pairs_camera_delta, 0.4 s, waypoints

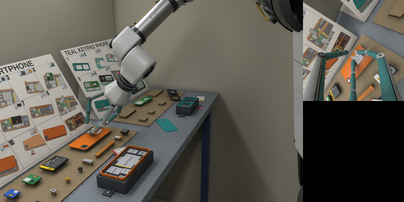R -197 86 956, -56 66 49, 73 68 -7, 34, tips 0 -25 200, 20 10 201, -20 10 201. Base. Camera 431, -4 -94 -33

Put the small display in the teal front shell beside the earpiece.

position x=+3 y=-11 z=-2 rotation rx=+0.0 ry=-0.1 rz=+0.1 grip=-15 thumb thumb_x=+0 thumb_y=+0 thumb_z=+0 index index_x=-7 index_y=+0 index_z=+0 middle middle_x=+5 middle_y=-1 middle_z=-1 | base forward=+0 left=-1 turn_left=+0.0
